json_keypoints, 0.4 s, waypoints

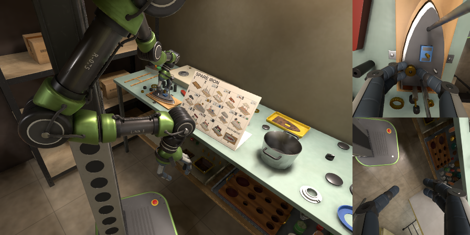R 161 -216 152, 31 1 -95, 95 4 31, 49, tips 0 -34 146, 12 32 147, -12 32 147. L 333 572 56, 1 1 -100, -92 -40 -1, 18, tips 0 19 145, 12 -17 147, -12 -17 146. Base. Camera -28 -694 775, 28 76 -59, 95 -31 4
{"right": {"points": [124.6, -217.3, 266.2, 128.5, -217.5, 141.3, 194.4, -214.8, 162.6], "thumb": [0.0, -33.9, 145.8], "index": [11.5, 32.5, 146.7], "middle": [-11.5, 32.5, 146.7]}, "left": {"points": [332.1, 571.0, 175.9, 315.9, 564.5, 55.7, 351.1, 579.8, 56.2], "thumb": [0.0, 18.7, 144.8], "index": [11.5, -16.6, 146.6], "middle": [-11.5, -17.0, 146.4]}, "base": [0.0, 0.0, 0.000]}

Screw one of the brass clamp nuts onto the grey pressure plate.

{"right": {"points": [124.4, -217.5, 266.2, 128.3, -217.6, 141.3, 194.4, -215.0, 162.7], "thumb": [0.0, -34.2, 145.9], "index": [11.5, 32.8, 146.7], "middle": [-11.5, 32.8, 146.7]}, "left": {"points": [331.9, 571.9, 175.9, 319.6, 566.4, 55.8, 346.3, 577.9, 56.0], "thumb": [0.0, 11.7, 142.6], "index": [11.5, -9.4, 144.6], "middle": [-11.5, -10.2, 144.8]}, "base": [-0.1, 0.1, 0.000]}
